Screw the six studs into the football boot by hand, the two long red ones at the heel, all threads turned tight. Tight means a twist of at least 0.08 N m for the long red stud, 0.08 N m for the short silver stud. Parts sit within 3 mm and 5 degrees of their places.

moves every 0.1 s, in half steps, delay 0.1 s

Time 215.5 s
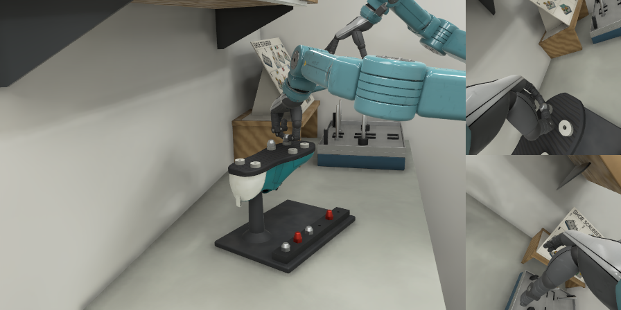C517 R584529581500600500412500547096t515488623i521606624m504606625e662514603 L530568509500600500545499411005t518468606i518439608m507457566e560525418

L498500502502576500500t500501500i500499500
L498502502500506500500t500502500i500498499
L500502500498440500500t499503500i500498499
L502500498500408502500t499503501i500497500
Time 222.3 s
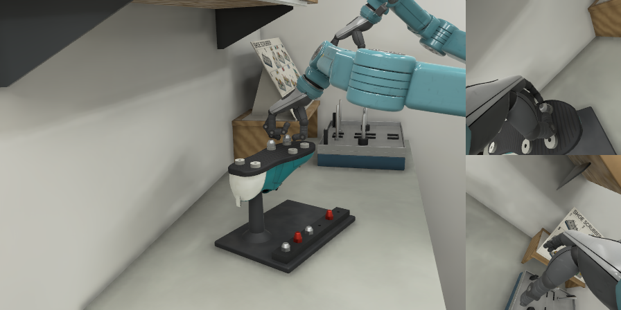C517 R584529581500600500412500547096t515488623i521606624m504606625e661515603 L530569509500600500597500475014t517474606i517432607m507457574e559522429

L504502501500388500500i500505500e518478607
L504500501498410500500t500502500i499500500e525464589
L502500500498474500500t500500499i500501499m500499499
L498500498500542500500t500497498i501504498m500500497e495482462
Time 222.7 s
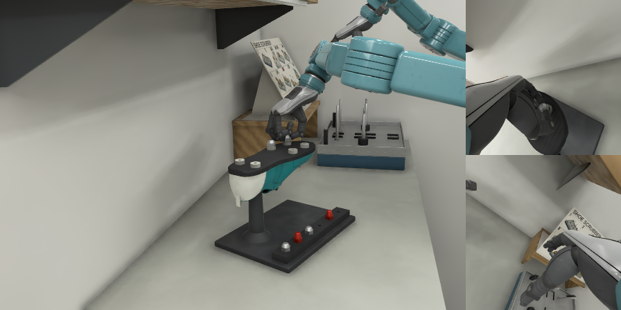C517 R584529581500600500412500547096t515488623i521606624m504606625e661515603 L531569509500600500588500548008t518470606i518438608m507457574e562518449

L495500497500588500500t500495498i501506498m500500497
L498498498500610500500m500500497
L498500500500616500500t500495499i500504499m500500497
L498500500502616498500i501505499m500500497
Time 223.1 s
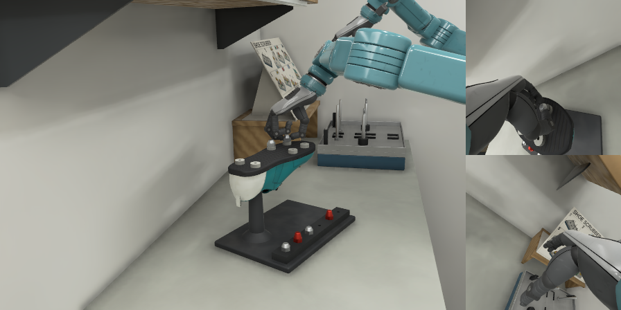C517 R584529581500600500412500547096t515488623i521606624m504606625e662515603 L530569509500600500600500501006t518469605i518440607m507457570e561516436

L498500500502614498500m500500497
L496502503502610500500i501505498m500500497
L496502503502604502500m500500497e500528465
L498502502502600500500m500500497
